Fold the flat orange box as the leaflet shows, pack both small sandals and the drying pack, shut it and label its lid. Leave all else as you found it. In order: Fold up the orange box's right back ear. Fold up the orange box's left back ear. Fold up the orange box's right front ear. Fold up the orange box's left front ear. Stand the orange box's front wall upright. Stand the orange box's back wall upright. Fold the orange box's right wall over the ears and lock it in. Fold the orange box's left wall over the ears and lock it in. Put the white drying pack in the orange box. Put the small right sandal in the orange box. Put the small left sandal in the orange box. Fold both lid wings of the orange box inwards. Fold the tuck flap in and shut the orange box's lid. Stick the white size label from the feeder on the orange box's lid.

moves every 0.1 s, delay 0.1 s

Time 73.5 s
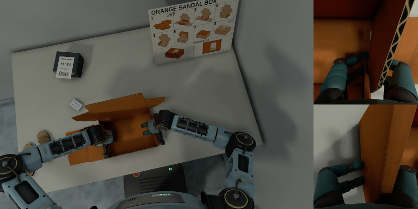C577 R495776281476597495406475478004t519491605i519511606m481511607r481492604e579714256 L439778269500600500403500477000t518515619i519499624m481493622r481507621e382683235

R502500500502499487500
R501500500504500481500
R501500500505500481500
R501499500503500486500
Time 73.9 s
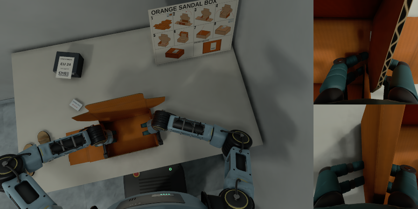C577 R495776282488599497403488478003t519492605i519511606m481511606r481492604e574714259 L439778269500600500403500477000t518515619i519499624m481493622r481507621e382683235

Rt500509491i500487490m500486489r500516485
hold
hold
Ri500487491m500487490 L499500499m500509495r500492495
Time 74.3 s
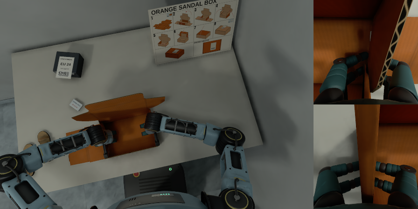C577 R496776282500600500403500478003t519492605i519511605m481511605r481492605e569713261 L439778269500600500403500477000t518515619i519499624m481493622r481507621e382683235

L499496499t500499500i500500501m500503499r500497499
R500500499 L498495499t500501500i500499500m500499500r500501500
Rt500510490i500488492m500487491r500516484 L497494498t500504500i500498501m500496500r500504500
Lt500506499i500497502m500494499r500506499
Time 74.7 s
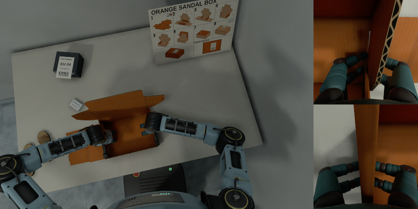C577 R496776282500600500403500477003t519492605i519511605m481511605r481492605e569713261 L438777269500600500403500476001t518515620i519498626m481492623r481508622e382683235

L499494498t500517493i500466510m500477491r500524491
L500477499t500516495i500455509m500478493r500522493
L500455500t501509496i500452504m500485493r500516494
L501439500t500501498i500468498m500495496r500505497e490475490
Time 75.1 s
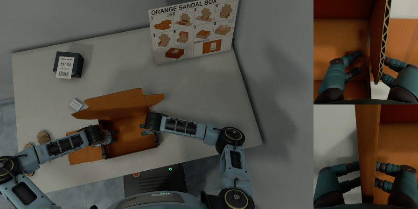C577 R496776282500600500403500478003t519492605i519511605m481511605r481492605e569713261 L438773268500600500403500477038t518529615i519475634m481475618r481525617e381681233

R502500500t500510489i500488493r500516482 L498437498500500499500i500484496r500500498e488474485
R508500501 L485450494502501493500t500499499i500496497m500501498e480479463
R516500503 L470468490503501487500i500503498r500499499
R520499503 L456485488504499482500i500506499
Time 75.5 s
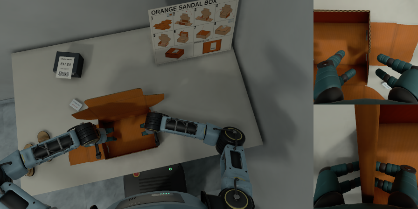C577 R496776282500600500403500477003t519492605i519511605m481511605r481492605e570713261 L437755268501600501403501477068t518529613i519445633m481470614r481529614e375673226

R519499503 L448496487505497481500i500508499
R513500502 L444505488505496481500i500509498
L443513488506495482500i500510492
L448523489506494482500i500510488
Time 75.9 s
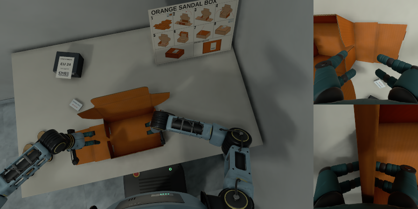C577 R503776283500600500403500477003t519492605i519511605m481511605r481492605e575712260 L420750264525596507407526476060t519529613i519453631m481471613r481529613e368671198

Ri500488494m500487492r500516482 L454532490506494482500i500512486
L465540493506494483500i500512487
L475546494506494484500
R501500500 L484543496505495487500
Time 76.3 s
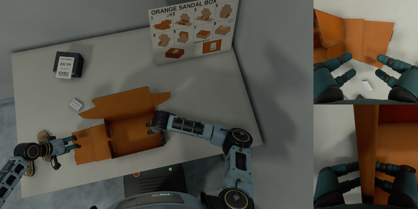C577 R503776283500600500403500477003t519492605i519511605m481511605r481492605e575712260 L403760261546587516418549472046t519529613i519467618m481471613r481529613e369671188

L489535497504496491500
L495521498
L499509498501499498500
hold
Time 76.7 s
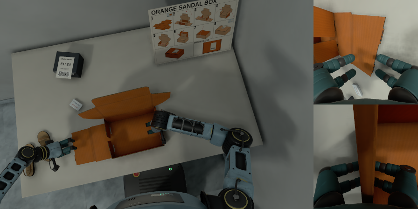C577 R503776284500600500403500477003t519492605i519511606m481511606r481492605e576712260 L398773260557579523427561470041t519529613i519472613m481471613r481529613e369674195

Rt500510488i500489495m500487493r500516481
hold
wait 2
R502500500 L502498499
R503500500
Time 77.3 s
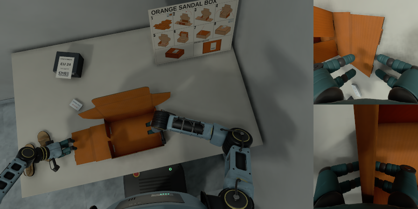C577 R503776283500600500403500477003t519492605i519511606m481511606r481492605e575712260 L398774260557579523427562470041t519529613i519472613m481471613r481529613e369674195

L502498499
hold
R502500499
Rt500510487i500489495r500516479
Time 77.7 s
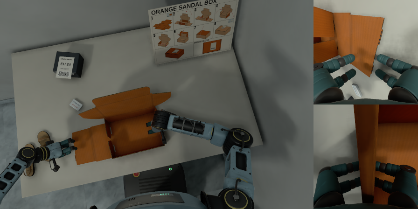C577 R503776284500600500403500477003t519492605i519511606m481511606r481492604e576712260 L399773260557579523427562470041t519529613i519472613m481471613r481529613e369674195

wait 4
Ri500489496m500488494
hold
hold
hold
Le501501500
hold
Le501500500
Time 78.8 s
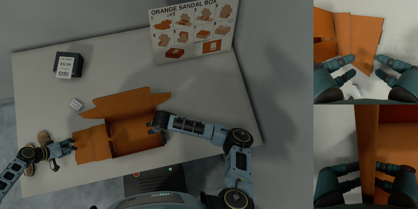C577 R503776284500600500403500477003t519492605i519511606m481511606r481493604e576712260 L399773260557579523427562470041t519529613i519472613m481471613r481529613e369674195

Le501500500
Le501500500
Le501500500
Le501500500
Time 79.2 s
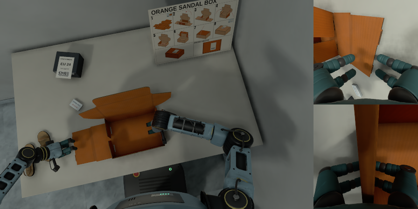C577 R504776284500600500403500477003t519492605i519511606m481511606r481493604e576712260 L399773260557579523427562470041t519529613i519472613m481471613r481529613e369674194

Le501500500
Le501500500
Rt500510488i500491497m500489495r500515481 Le501500500
R501502499501499498500t500505495i500496499m500495498r500508492 L502499497e500499499
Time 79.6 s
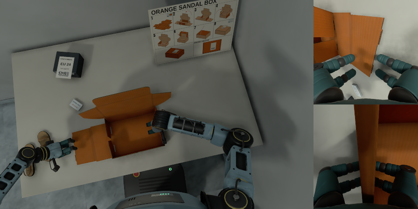C577 R504776284500600500403500477003t519492605i519511606m481511606r481493604e576712260 L399773260557579523427562470041t519529613i519472613m481471613r481529613e369674194

R500505498501499496500t500499500i500501500m500501500r500499500 L504500495500498500500e501498496
R500509498501499494500t500498500i500502500m500502500r500498500 L505503495e500500499
R500512498501499494500i500501500r500499500 L506509497e501504503
R500513498501499495500 L507510500500499500500e501506505
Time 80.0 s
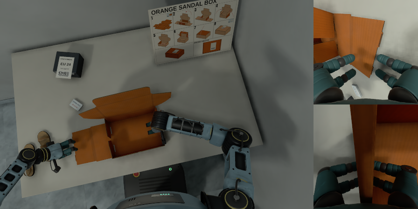C577 R504777284503600501403503477006t519490605i519513606m481513606r481491604e574712260 L399774258557579524427562469041t519529613i519472613m481471613r481529613e369674194

R500513498501499496500 L507508502500498500500e501505503
R500513498501500495500t500501499r500501500 L507504503500495500500e501502500
R500513498m500499500 L508501504500493500500e501500498
R500513498501500495500 L507500503500494500500e501499497
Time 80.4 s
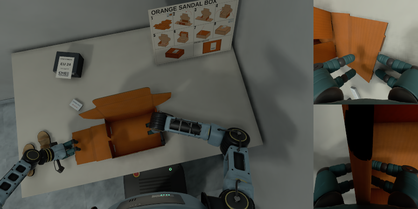C577 R504777284506600502403506476008t519489605i519513606m481514606r481490604e573713261 L402776259556579526428562467041t519529613i519472613m481471613r481528613e369675195

R500513498501500494500 Le501500498
Ri500499500 L505499503497499498500e501503501
Rr500501500 L505498503491499495500e501507505
R499511497500499498500e494501501 L505497504487501492500t500499499e506534488
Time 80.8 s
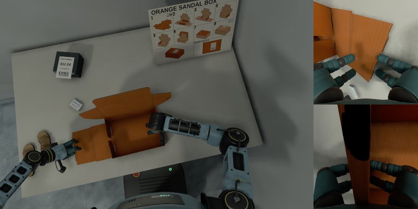C577 R504777284508600503403508476007t519490605i519513606m481514606r481490604e572713261 L402776259554579527430561463042t519530614i519472613m481471613r481529613e369675194

R499507497499499501500 L505497503484504491500t500498498
R499506498499500502500t500501498 L506497502482507490500
R498506498499500501500m500498500r500503499 L504498498479509491500t500496497
R497506497i500499500r500505498 L503499494482512493500t500495496
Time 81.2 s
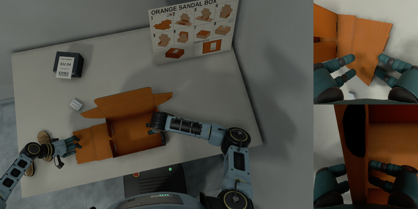C577 R504777284505600501403505476008t519488606i519513606m481513606r481488606e575712261 L404775261561578512430560461044t519532615i519472613m481471613r481529613e370683196

Rt500504497m500499500 L505501494490517497500t500496497
Rt500504497r500505498 L506501496497521498500
Rt500504497r500506498 L506500496500523499500
Rt500505497 L505499495501523499500
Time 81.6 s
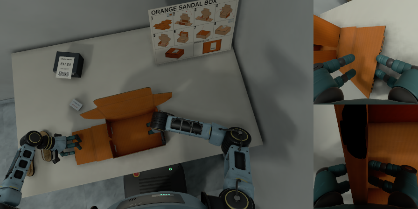C577 R504777284504600502403505476007t519488606i519512606m481512606r481489605e574712261 L405775258565575487426558465039t519527611i519472613m481471613r481529613e375697198

L504499495503523500500t500500501
Rr500506497 L503497495508519500500r500500499
Rt500504497 L502496495515513499500t500501501
L503493497519505498500
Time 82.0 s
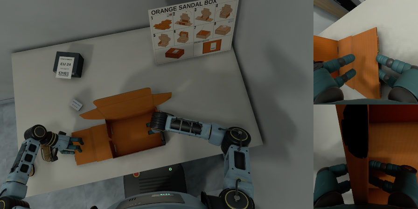C577 R504777284505600502403505476006t519490605i519512606m481512606r481490605e574712261 L406774256560576473420559489039t519527612i519472613m481471613r481530614e376700202

Rt500504496 L504492499521497498500t500502501r500499499
Rm500499499r500506496 L506490501517491499500
Ri500499500 L508490503510488499500
Rt500505496 L509489505505486499500
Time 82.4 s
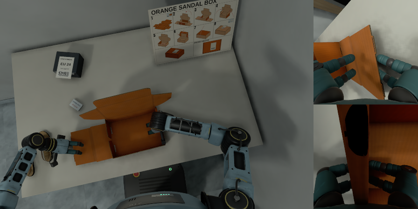C577 R504777284505600502403505476006t519490605i519512606m481512606r481490605e573712261 L407772256560579488421561503041t519528612i519472613m481471613r481529613e372691195

Rr500507496 L510489506503485499500
L513477507502485497500
Rr500507495 L517460507502486493500
Rm500498499 L523448508502488489500
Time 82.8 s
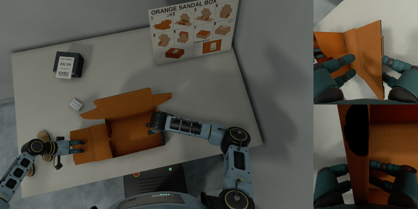C577 R504777284505600502403505476006t519490605i519512607m481512606r481490605e573712261 L411767259562578506422562492041t519529613i519472613m481471613r481529613e370681193

Rt500504496 L529445509503490486500
L535448510503493483500
Ri500498499r500506495 L540452510504496481500
L545459511505499480500
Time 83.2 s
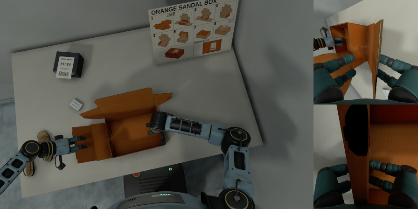C577 R504777284505600501403505476006t519490605i519512607m481512606r481491605e573712261 L421748262571568517433573484041t519529613i519472613m481471613r481529613e369661196

L549466512505500480500
L551475512505501480500
Rm500497499 L552482512505500480500
Rt500503495r500506494 L546491511505500479500
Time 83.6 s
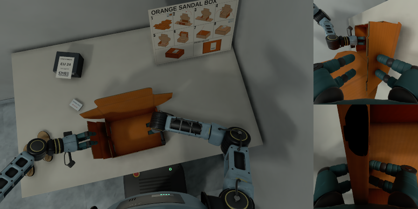C577 R504777284505600501403505476006t519490605i519512607m481512606r481491605e574712261 L435736266583552521450586488041t519529613i519472613m481471613r481528613e368667194

L539498509506500479500
Ri500498498 L521512505504500484500e516558493
L502527500
Ri500498498 L488540497500499500500
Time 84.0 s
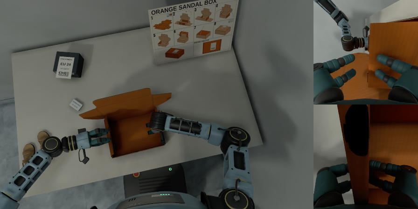C577 R504777284505600501403505476006t519490605i519512606m481512606r481490605e573712261 L452733270594526523475597494041t519528613i519472613m481471613r481528612e372689193

Rm500497498 L483547495499499507500r500501501
L486546496497500512500
Rr500507494 L493540497496500516500
L500529500495500520500
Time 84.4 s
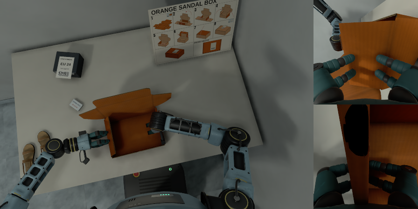C577 R504777284505600501403506476006t519490605i519512606m481512606r481490605e573712261 L447748269593529523471596493039t519527612i519472613m481471613r481527612e375697191

Rt500504494 L504520501494500523500
Ri500497499 L505511501494500526500
L505508500494500527500
Rr500507493 L505505500494500527500
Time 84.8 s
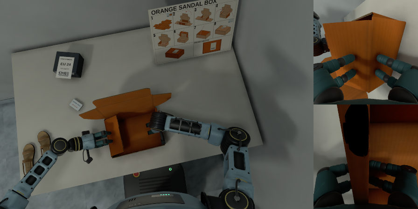C577 R504777284505600501403505476006t519490605i519512606m481512606r481490605e573712261 L447757269584550520452587488041t519529613i519471613m481471613r481529613e374694195

L505505501493500527500
L504506501493500528500
L504508501493500528500i500499501
L502512501493499528500m500499501
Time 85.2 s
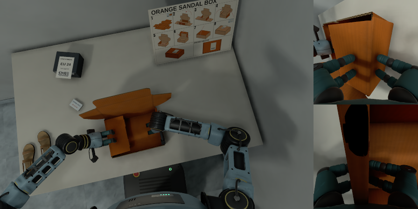C577 R504777284505600501403505476006t519490605i519512606m481512606r481490605e573712261 L448760269560578514424562482041t519529613i519472612m481472612r481529613e373694201

Ri500498498r500508493 L502515501494499527500
L501513501495499521500
Rt500504493 L501508500497500512500m500499501
L500504500
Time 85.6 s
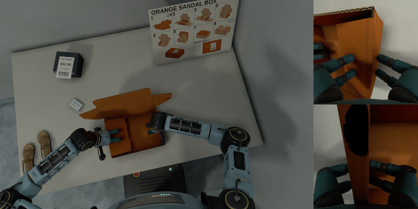C577 R504777284505600501403505476006t519490605i519512606m481512606r481490605e573712261 L448764269533594509409534477042t519529613i519471613m481472613r481529613e378702209

hold
Rm500498497
Rt500501498i500500501m500500501r500504499 Lt500499499r500499499
Rt500504498i500492496m500492496r500507497 L500509499498500506500t500497497r500497497
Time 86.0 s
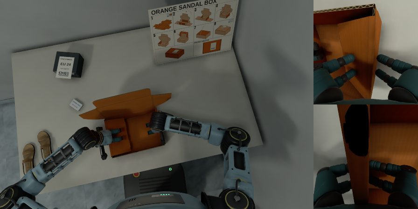C577 R504777284505600501403505476006t519490605i519512606m481512606r481490605e573712261 L448765269530595508408531477041t519529613i519471613m481471613r481529613e379703210

Rt500508495i500485489m500484489r500514491 L501519499496500514500
Rt500512491i500481482m500481482r500518484 L501526499495500520500t500497497
Ri500482484m500482484 L500527498494500522500t500496499r500497498
L499520498496500518500t500499499i500502499m500502499r500499499
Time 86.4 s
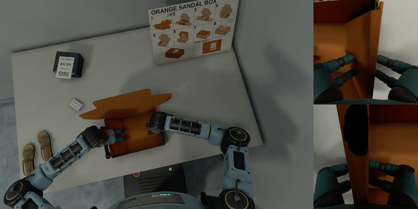C577 R503777284505600501403505476003t519490605i519510606m481510606r481491606e573712261 L448770269517598504404518476038t519526610i519471613m481471613r481526611e383707215

L498513498497500512500t500492496i500515493m500515493r500487494
L498507498t500486491i500526484m500526484r500479486
Rr500518483 L498504498499500501500t500484489i500528480m500528480r500476482
L499501499501500497500t500487491i500518488m500518488r500480486
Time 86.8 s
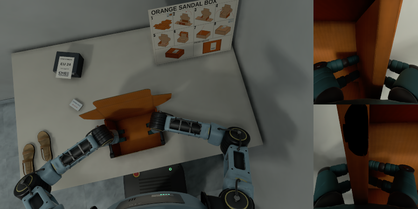C577 R503777284505600501403505476003t519490605i519509606m481509606r481491606e573712261 L446775269500600500403500476019t519519607i519484608m481483608r481519607e389711219

Rt500511492r500517485 L500500499501500494500i500512493m500512493r500483488
L502499499502501493500t500488490i500508495m500509494r500482488
L501499499502501492500t500485489i500507496m500508495r500481487
L501500499502501492500
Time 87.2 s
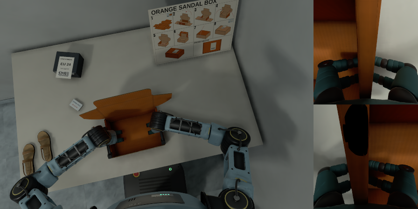C577 R504777284505600501403505476003t519490606i519509606m481509606r481491606e574712261 L445776268506600502403506475004t519513606i519493603m481493603r481512604e386710217

L501500499502501491500
L501501499502501491500i500510493m500511492
L501500499502500491500i500511492
L501501499501500492500
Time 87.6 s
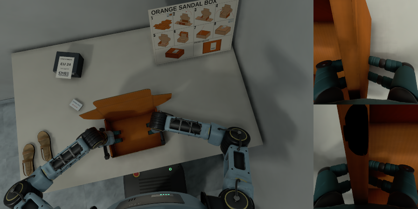C577 R504777284505600501403505476003t519490606i519509606m481509606r481491606e573712261 L445776268516599505404517476003t519510605i519490605m481490605r481510605e383708213

L501501499501500492500
L501501499501500493500
L501501499501500495500
L501501499499500502500
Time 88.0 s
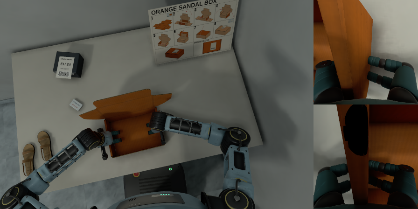C577 R504777284505600501403505476003t519490606i519509606m481509606r481491606e573712261 L445776268524597506406525476004t519510605i519489606m481489606r481509605e381706210

L500501498497500511500
R501502498499500502500 L500501498495500517500
R501497498499500504500 L500500499494500520500
R502496503499500505500 L502500504495500516500
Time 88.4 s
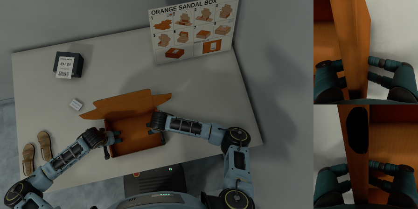C577 R504777284504600501403504476003t519490606i519509606m481509606r481491606e574712261 L444776268511599503404511476003t519509605i519490605m481490605r481509605e383708213

R504496511 L503500512
R505497519 L505500520t500489489i500511494m500512492
R505498526 L506500526
R506499531 L507500531
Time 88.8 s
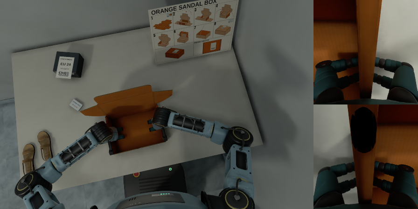C577 R505776288501600500403501476003t519491606i519509607m481509607r481490606e575711261 L445776273500600500403500476003t519509605i519490604m481490605r481509605e389711220

R507499534500499501500 L507500534
R507498535i500483482m500483482r500518484 L508500535t500489488m500511493r500484485
R507498536 L508500536
R507498535 L508500535
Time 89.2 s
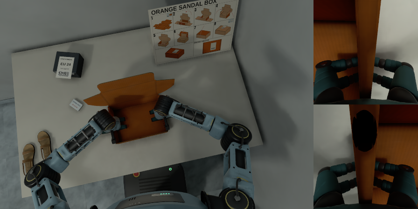C577 R507776301501600500403501476003t519491606i519509607m481509607r481490606e573709264 L448776285500600500403500476003t519509605i519490604m481490605r481509605e395713228

R507498533 L507500533
R506499529 L507500529t500489487i500510495r500485484
R505499525 L506500524
R503498517 L504500516
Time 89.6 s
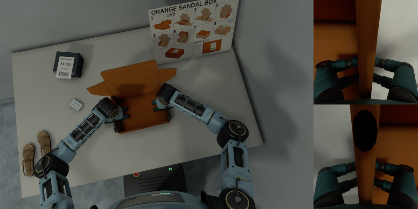C577 R509776311501600499403501476003t519491606i519509607m481509607r481490606e569707266 L450776296500600499403500476003t519509605i519490604m481490605r481508605e403713236

R501498508
Li500510496m500511495
hold
hold
